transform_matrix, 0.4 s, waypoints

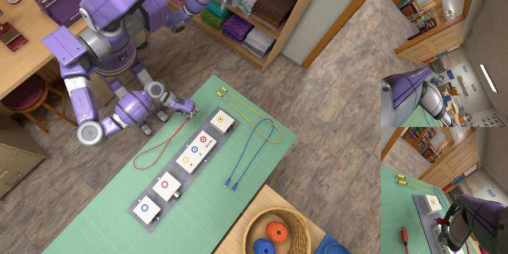R 497 26 119, 37 -6 -93, 73 64 25, 3, tips 18 34 106, 18 58 107, 6 45 65, -10 42 56. L 349 444 343, 70 -70 15, -72 -68 12, 96, tips 15 12 123, 21 -106 124, 4 -106 125, -13 -107 122. Base. Camera 771 -224 1066, -23 21 -95, 70 72 -1
right matrix: -0.577 0.729 0.367 0.497 0.768 0.638 -0.059 0.026 -0.277 0.248 -0.928 0.119; gripper: 0.003; thumb: 0.018 0.034 0.106; index: 0.018 0.058 0.107; middle: 0.006 0.045 0.065; ring: -0.010 0.042 0.056
left matrix: -0.014 -0.718 0.695 0.349 0.192 -0.685 -0.703 0.444 0.981 0.124 0.148 0.343; gripper: 0.096; thumb: 0.015 0.012 0.123; index: 0.021 -0.106 0.124; middle: 0.004 -0.106 0.125; ring: -0.013 -0.107 0.122
base: 0.000 0.000 0.000

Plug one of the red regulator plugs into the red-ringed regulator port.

right matrix: -0.617 0.565 0.548 0.544 0.586 0.795 -0.159 0.017 -0.525 0.223 -0.821 0.129; gripper: 0.000; thumb: 0.019 0.037 0.105; index: 0.018 0.055 0.106; middle: 0.006 0.045 0.064
left matrix: -0.014 -0.719 0.695 0.349 0.192 -0.684 -0.703 0.444 0.981 0.124 0.148 0.343
